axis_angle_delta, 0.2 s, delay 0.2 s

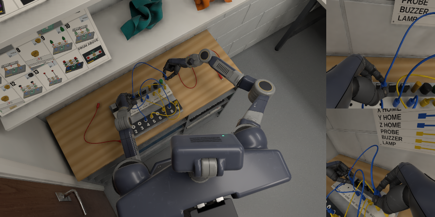R 558 -68 200, -36 62 -69, 86 51 1, 2, tips 16 34 124, 16 57 126, 6 45 63, -11 43 56, -22 42 51. L 533 129 108, 32 -58 -75, -88 -48 0, 2, tips 16 -35 124, 16 -58 125, 6 -45 63, -10 -43 56, -22 -42 51. Base. Camera -8 133 1444, 31 -10 -95, -30 -96 1

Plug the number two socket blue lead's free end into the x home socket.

right position: 0.0 0.0 0.0; gripper: 0.0; thumb: 0.2 1.7 -0.5; index: 0.2 -1.7 -0.7; middle: 0.0 0.0 0.0; ring: 0.1 -0.1 0.0; little: 0.1 0.0 0.0
left position: -1.4 -0.4 -2.0; rotation: -0.82 -0.37 0.43 1.5; gripper: 0.0; thumb: 0.2 -1.6 -0.6; index: 0.3 1.8 -0.7; middle: 0.0 0.1 0.1; ring: 0.0 0.0 0.0; little: 0.0 0.0 0.0
base: 0.0 0.0 0.0
